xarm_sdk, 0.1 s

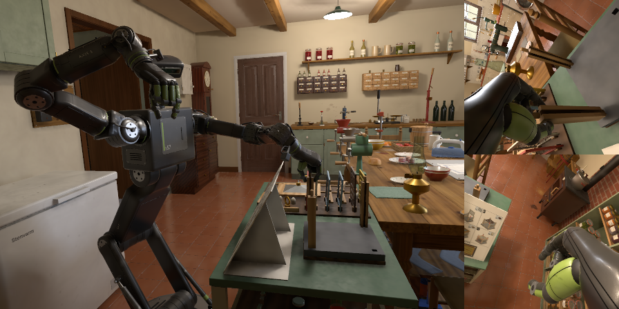R 375 -359 487, 0 0 -100, 100 0 0, 22, tips 15 21 124, 15 72 125, 6 43 74, -10 40 66, -21 39 60. L 634 121 212, -11 41 -90, -95 -32 -3, 10, tips 15 -28 124, 15 -63 126, 7 -44 68, -10 -41 61, -21 -40 55. Base. Camera 940 -1008 514, -49 86 -17, 87 49 -4
right.set_servo_cartesian([375.3, -359.0, 486.8, -179.9, -0.1, 90.0])
right.set_gripper_position(191)
right.move_thumb(14.6, 21.1, 124.2)
right.move_index(15.2, 72.0, 125.1)
right.move_middle(6.0, 43.5, 74.4)
right.move_ring(-10.1, 40.1, 65.9)
right.move_little(-21.3, 39.3, 59.5)
left.set_servo_cartesian([633.6, 120.7, 211.7, -178.2, 25.3, -70.3])
left.set_gripper_position(89)
left.move_thumb(14.8, -28.3, 124.2)
left.move_index(15.2, -62.9, 125.5)
left.move_middle(6.5, -43.7, 68.2)
left.move_ring(-9.7, -40.8, 60.6)
left.move_little(-21.3, -40.3, 55.3)
base.move(0.0, 0.0, 0.0)

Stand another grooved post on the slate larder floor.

right.set_servo_cartesian([375.2, -359.0, 486.9, -179.9, -0.1, 90.0])
right.move_thumb(14.8, 21.0, 124.2)
right.move_index(15.0, 72.2, 125.1)
right.move_middle(6.0, 43.5, 74.5)
right.move_little(-21.0, 39.3, 59.7)
left.set_servo_cartesian([633.9, 120.2, 210.6, -178.2, 25.3, -70.4])
left.set_gripper_position(0)
left.move_thumb(15.3, -31.2, 123.8)
left.move_index(15.5, -60.5, 124.7)
left.move_middle(6.4, -43.6, 68.9)
left.move_ring(-9.8, -40.9, 60.3)
left.move_little(-21.0, -40.3, 55.3)
base.move(0.1, 0.0, 0.0)
